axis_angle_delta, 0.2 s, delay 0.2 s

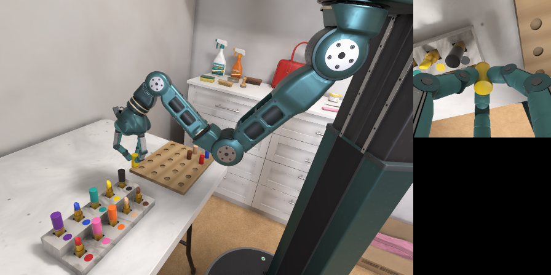R 535 -116 154, 0 0 -100, -98 -20 0, 14, tips 0 -13 151, 13 8 151, -15 8 151. Base. Camera 422 490 551, -15 -88 -46, -99 11 12

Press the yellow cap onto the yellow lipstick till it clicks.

position: 5.5 5.8 1.1; rotation: 0.02 -0.01 1.00 13.4; gripper: 1.5; thumb: 0.0 2.4 -1.6; index: -3.0 -1.7 -2.4; middle: 3.0 -1.7 -2.3
base: 0.0 0.0 0.0
